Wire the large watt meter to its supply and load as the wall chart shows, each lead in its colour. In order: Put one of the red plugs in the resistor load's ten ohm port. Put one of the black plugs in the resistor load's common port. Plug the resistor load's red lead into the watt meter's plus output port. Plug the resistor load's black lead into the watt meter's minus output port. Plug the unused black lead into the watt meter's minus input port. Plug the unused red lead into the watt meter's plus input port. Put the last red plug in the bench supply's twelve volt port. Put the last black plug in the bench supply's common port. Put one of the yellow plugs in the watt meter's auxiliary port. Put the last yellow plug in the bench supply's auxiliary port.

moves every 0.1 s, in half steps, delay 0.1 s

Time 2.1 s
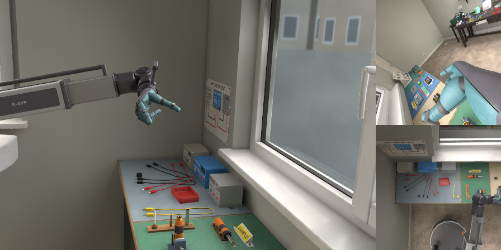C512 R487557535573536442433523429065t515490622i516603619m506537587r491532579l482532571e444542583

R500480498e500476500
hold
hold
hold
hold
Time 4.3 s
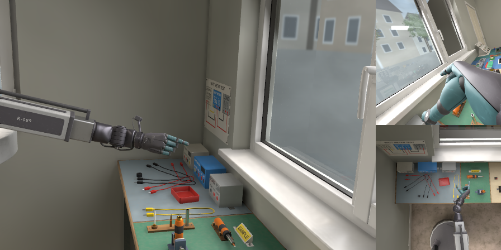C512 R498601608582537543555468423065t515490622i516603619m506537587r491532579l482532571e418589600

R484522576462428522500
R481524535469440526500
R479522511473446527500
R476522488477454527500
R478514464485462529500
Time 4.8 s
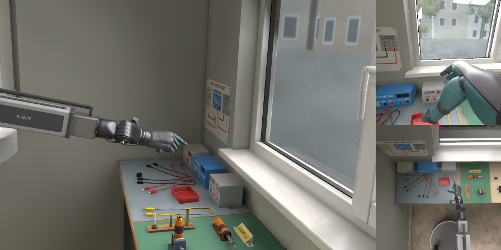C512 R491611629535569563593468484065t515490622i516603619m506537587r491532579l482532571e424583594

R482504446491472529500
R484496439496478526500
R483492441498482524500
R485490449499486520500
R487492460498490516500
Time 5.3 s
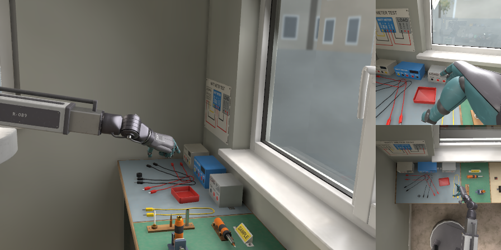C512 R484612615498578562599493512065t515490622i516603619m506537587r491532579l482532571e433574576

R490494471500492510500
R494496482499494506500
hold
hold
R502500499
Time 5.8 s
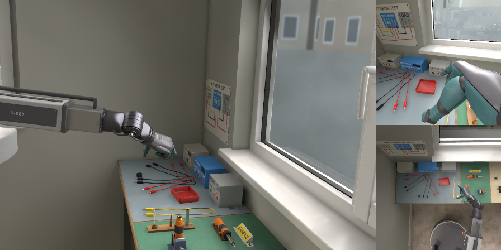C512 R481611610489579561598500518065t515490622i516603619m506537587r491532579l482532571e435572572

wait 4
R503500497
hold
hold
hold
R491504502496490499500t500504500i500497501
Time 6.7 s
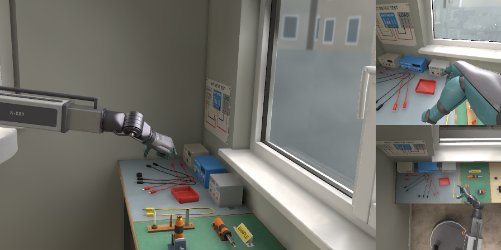C512 R481611610489578561598500518065t515490622i516603619m506537587r491532579l482532571e435572572

R482510506490478498500t500507500i500494502
R473516510483468494500t500510500i500491503
R466518514480460491500t500511500i499490503
R459522517478450489500t500511500i499490502
R455526518477444486500t500511500i500490502
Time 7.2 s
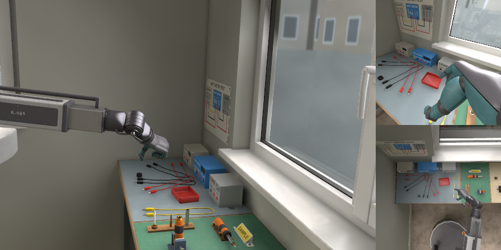C512 R473616613478588542587498549046t515503622i515591622m507537587r491532579l482532571e436572575

R450526519477442482500t500510500i500489501
R448526519480442481500t500508500i500489501
R451526517482442479500t500506500i500489500
R451526517486440480500t500504500i500489500
R449524517491440479500t500505500i500493500
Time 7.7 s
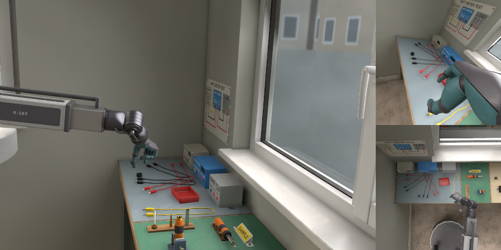C512 R458624618482598512547498588025t515515622i515574623m507537587r491532579l482532571e433574583

R449522517492440480500t500506500i500495500
R449522515494440482500t500508500
R450522513498438483500t500508500
R452520511499436485500t500508498i501488498m500499499r500499498l501500499
R455516510500438490500t500503500i500499500m500499500r500500499l501500500
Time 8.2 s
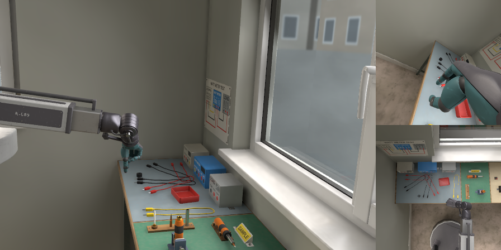C512 R446630621496600502496498600014t515524622i515569623m507537587r491532579l482532571e429577589

R456514510501440494500
R461512509501444494500m500500501
R468510507501450496500
R472508506500456498500i500501500
R476508505500464500500
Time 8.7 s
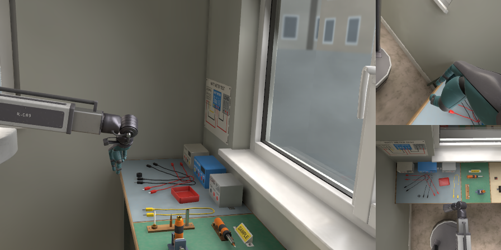C512 R435633624502600502446500584011t515526622i515568623m507536587r491532578l482532571e428579596

R483506502500474500500
R492502500500486500500
hold
hold
hold
B502502500
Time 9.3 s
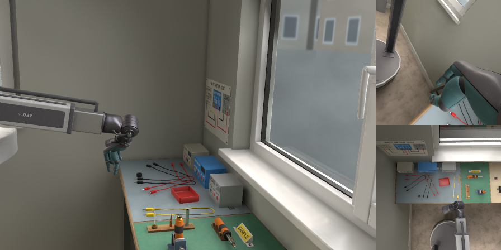C512 R431635625503600502432500574011t515526622i515569623m507536587r491532578l482532571e428580600

B509509500
B518518500
B527527500
B535534500
B540540500
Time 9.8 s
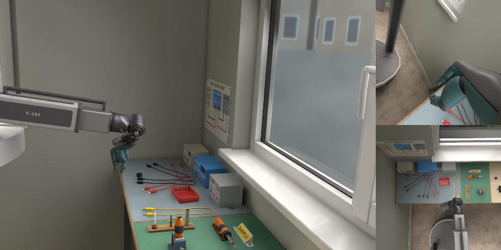C512 R439634631503600502433500574011t515526622i515569623m507536587r491532578l482532571e436580606

B542542500
B543542499
B541541499
B537537500
B531531500
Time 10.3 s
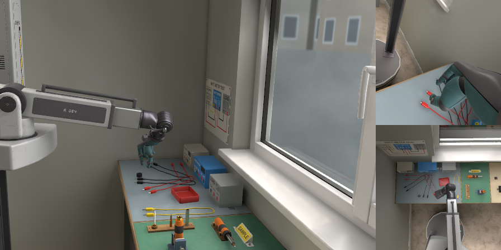C512 R465635652502600502433500574011t515526622i515569623m507536587r491532578l482532571e461580626

B523523500
B514514500
hold
hold
hold
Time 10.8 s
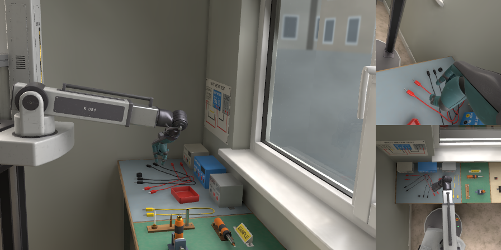C512 R477635661502600502433500574011t515526622i515569623m507536587r491532578l482532571e473580636

hold
hold
hold
hold
R502516499497500505500
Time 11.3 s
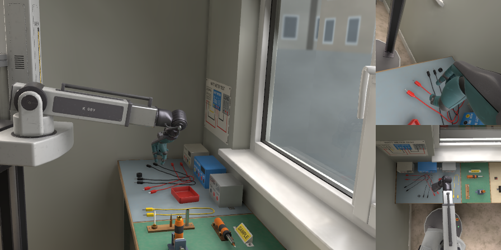C512 R477635661503600502433500574011t515526622i515569623m507536587r491532578l482532571e473580636

R504534499491500510500
R506546499487500513500
R506552499486500515500
R504550499488498516500
R504542499489498514500
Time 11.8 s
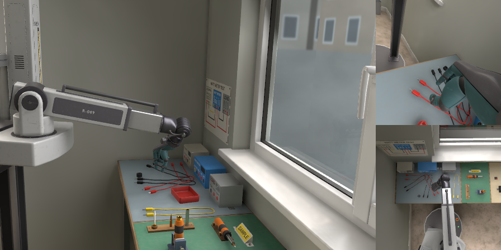C512 R477644661493600493433500574011t515526622i515569623m507536587r491532578l482532571e479589640

R504532499492500508500
R502522499494500507500
R500510498
hold
hold
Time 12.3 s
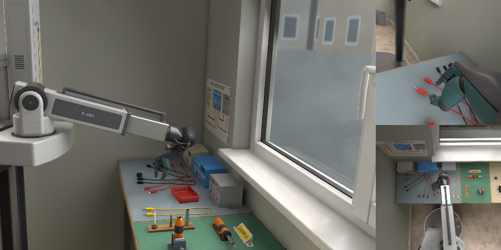C512 R477652661484598486432500573011t515526622i515569623m507536587r491532578l482532571e484597643

hold
hold
R496514493
R489530487500502500500
R481540483
R481544483498502500500
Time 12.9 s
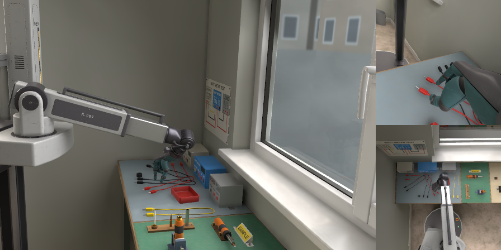C512 R476655660485598486432500574011t515526622i515569623m507536587r491532578l482532571e482600642

R485542486
R492534490
R497526493
R501518496
R500510498
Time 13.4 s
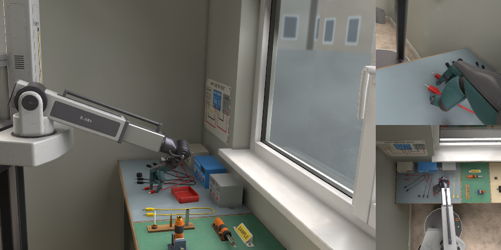C512 R472666657485598485433500574011t515526622i515569623m507536587r491532578l482532571e479608640

hold
Rt500502500i500497500
Rt500506500i500494499
hold
hold
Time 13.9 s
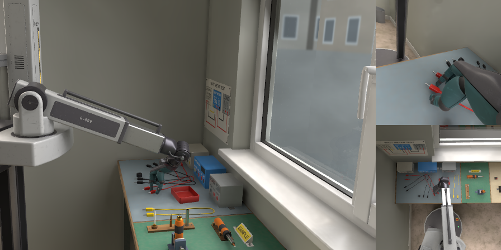C512 R472667657485598485433501574009t515527623i515564622m507536587r491532578l482532571e479609640

Rt500507499i500501500
Rt500508499
hold
Rt500508499
Rt500507499i500501500
Rt500507499i500506501
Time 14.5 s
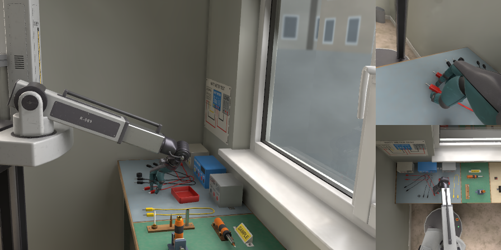C512 R472667657485598485433501574004t515532623i516564622m507536587r491532578l482532571e479609640

Rt500506499
Rt500506499
Rt500506499
hold
Rt499505500
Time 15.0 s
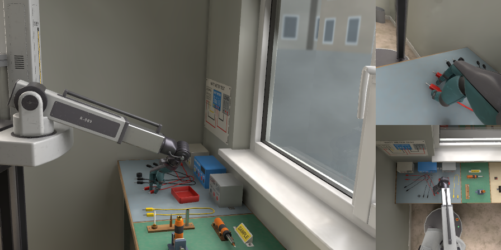C512 R472667657485598485433501574001t516537622i516570623m507536587r491532578l482532571e479609640

hold
Rt499505500
Rt500503498i500495499
Rt500507497i500491499m500499497r500499497l501500498
Rm500498496r500499496l501499497
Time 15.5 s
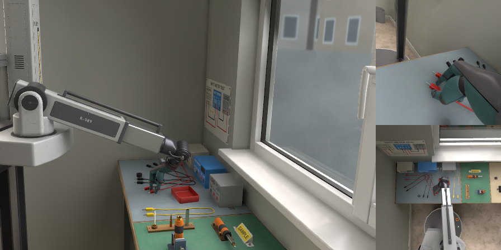C512 R472667657485598485433501574000t516539622i515566623m506536587r491531578l482532570e479609640

Rt500507497i501494499m500498496r500499496l501499496
Rt500512495i501491498m500498496r500499496l501499496
Rt501513495i502490498m500498496r500499496l502499496
Rt500510496i501492498m500498496r500499496l502500496
Rt500511496i501491498m500498496r500499496l501500496
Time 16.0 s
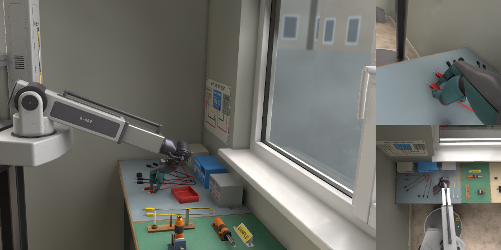C512 R472667657485598485433501574000t516541622i516563622m506535583r492530573l483531564e479609640

Rt501510496i501493498m500498496r500499496l501500496
Rt500506498i500496500m500499496r500499496
Ri500498500m500499496r500499496
Rt500505499m501499496r500500497
R502498500502502500500i501496499m501499496r500501498l500501502
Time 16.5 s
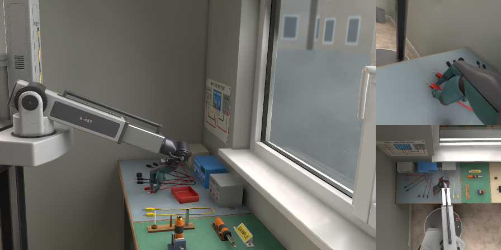C512 R472667657485598485433501574000t516541622i515564622m506534579r492528568l483530559e479609640

R503492505502510500500r500501499
R506484510500520500500
R508486518500530500500r499500500
R508492527500540500500
R511496531502550500500
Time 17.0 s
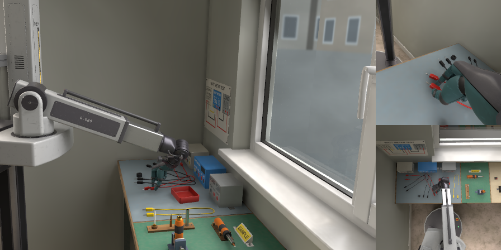C512 R473664661482598489448500585000t516540622i516564622m507534577r492529568l483531561e478607639

R512498536502558499500t500506497i500495499r500500499
R512500538500560498500t500507497i500494499m500499498r500500497l501500500
R510500537502558499500t500508497i501492499m500499496l501500499
R510500535502554499500t500509496i501491498m500499496r500500496l501500498
R511500531502550499500t500510496i501490498m500499496r500500496l501500498
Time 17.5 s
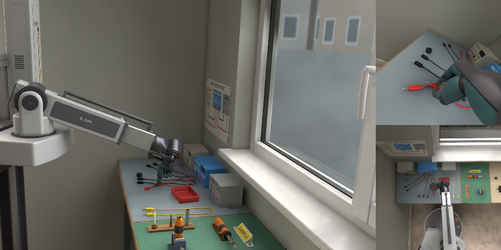C512 R476664671479598500499500600000t516541622i516564622m507533575r492529567l483531560e470606637

R508500527502544499500t501511496i502489498m500499496r500500496
R507502524500538498500
R506504520500532498500
R505508515500524498500
R504512509500516500500t500510496i500493499m500500499l501500500
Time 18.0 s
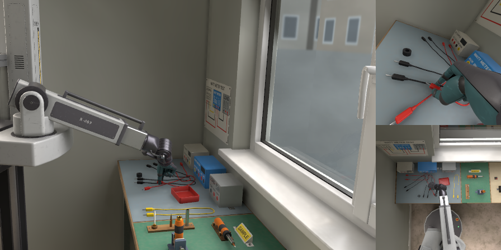C512 R478665679481598507535500594000t516541622i516563622m507532571r492529565l483531557e460606640

R503514505501510502500t500506497i500497499
R504510501507506512500t500507498i500496499m500500502r499500500l501500502
R507510497512502526500t501509497i501495499m500500503r499501501l501500503
R507512496515500532500t501511497i501493499
R507512497515498532500t501511496i501492498m500501500r500500498l500500501
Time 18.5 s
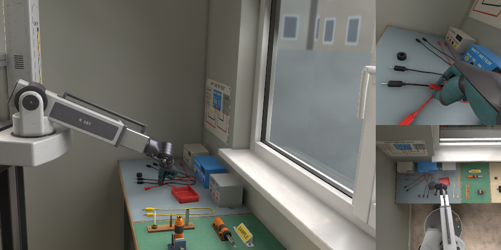C512 R479666680469594515542500591000t515540622i516563622m507532573r492529566l483531558e463610640

R506512499515498532500t501512496i501490498m500500499
R504512499515500532500t501513495i501489497m500500498l500500499
R502514499514500534500t502514495l501500499
R502514500515500532500t502514495m500500498r500500498
R500512502510500519500
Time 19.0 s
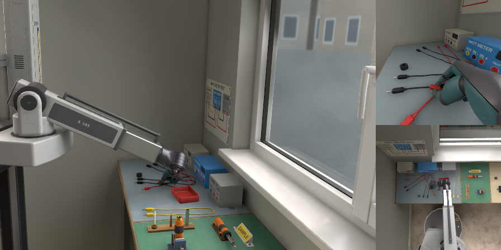C512 R479667679443578526542500591000t514541622i516562622m507533571r492529565l483531557e476618635

R497512503504498507500
R495510503501498502500
hold
hold
R495494503500508500500t502516494i502487497
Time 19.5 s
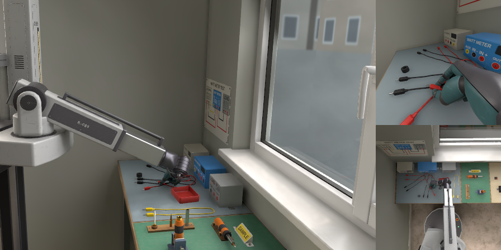C512 R480667679438573528541500591000t515541622i516563622m507533570r492529564l483531557e480621634

R496478501496518499500t503519492i503483496
R499466498495532497500
R504464491493542496500t502513495i502487497
R510466484490552498500t502512495i501490497
R517470481488558497500t502514494i501488497
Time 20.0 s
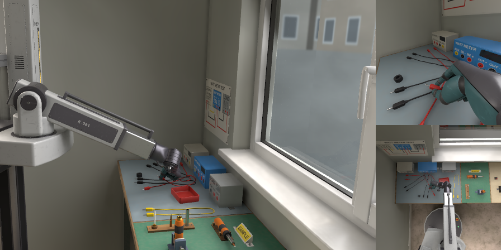C512 R481659678451577542569505572000t515541622i516562622m507533570r492529564l483531557e466611631

R527474473488560499500t502516493i501486496
R537478466488562499500t503518492i502484496
R547480460487562501500t503519491i503482495
R552484455489562502500
R555490449489562502500
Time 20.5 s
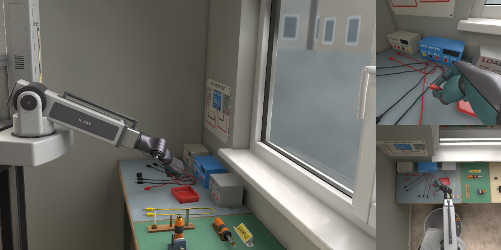C512 R491653671476581553596511527000t514541622i516563622m507533570r492529564l483531557e455603629

R556492447489560502500
R549492450491556502500
R542494452494552501500
R536496453494550499500
R531498454494548499500
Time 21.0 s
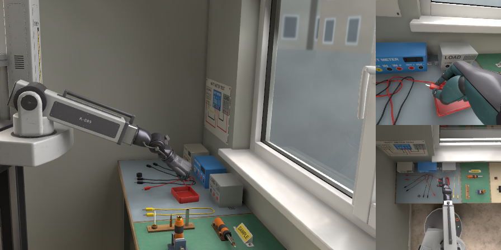C512 R504651657503585553596513474000t514542622i517563622m507533570r492529564l483531557e453598629

R527500455494546499500
R525502455494546499500
R522504452495548497500
R523504448493552496500
R522504443493558496500
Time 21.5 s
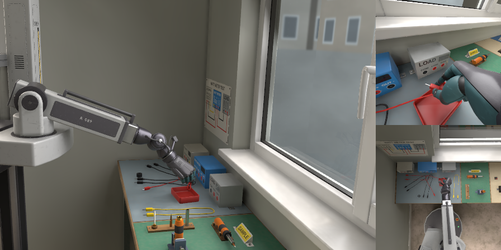C512 R511652645526586544576510435000t514542622i517563622m507533570r492529564l483531557e453598632

R522506442491562496500
R522510443491560496500
R525516448491554496500
R531524458490546498500
R536530469492536500500
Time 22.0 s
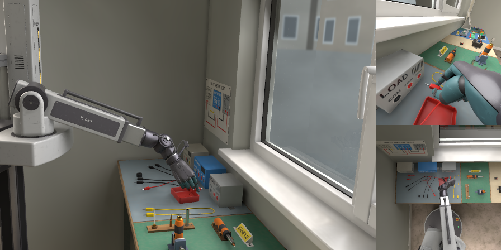C512 R519655629547587516529502404000t515541622i517563622m507533570r492529564l483531557e462603640

R537530484496522499500t502516493i501485496
R536526496498512500500t501510496i500490498l501500500
R529518501t501509497i501492498
R522510501l501500501
Rm500500501
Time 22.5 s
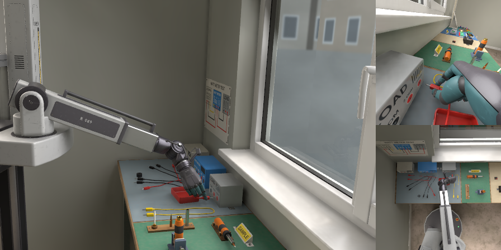C512 R527661628548587509518500402000t515540622i516563622m507533570r492529564l483531557e473609643

R504500499t500510496i501493498
hold
hold
hold
R507502497500496500500
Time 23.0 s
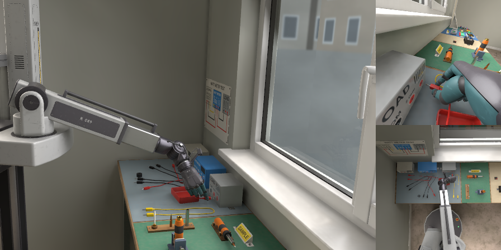C512 R527661628548587509518500402000t515540622i516563622m507533571r492529564l483531557e473609643

R511502498500494498500
R511502498501494496500
R511502496500494498500
R511502498
R510500500
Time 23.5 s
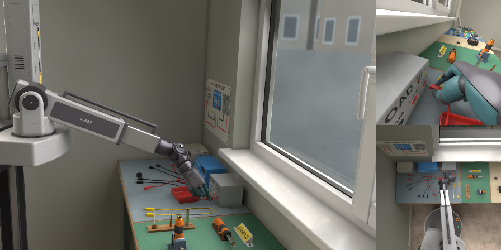C512 R530662628549586511523500403000t515540622i516563622m507533571r492529564l483531557e474610642

R508500500
R509500498
hold
R502500499
hold
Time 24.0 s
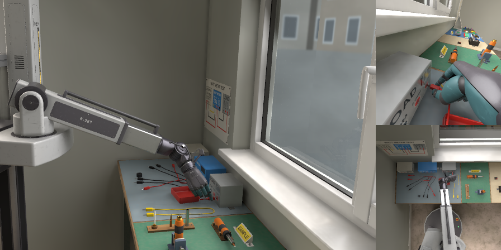C512 R532662628549586512523500403000t515540622i516563622m507533571r492529564l483531557e476610642

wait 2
R504500499
R506502499500502498500
R508502502500504498500t500511496i502491498
R508502502500506500500t501512495i502489497
Rt501514495i502487497m500499499
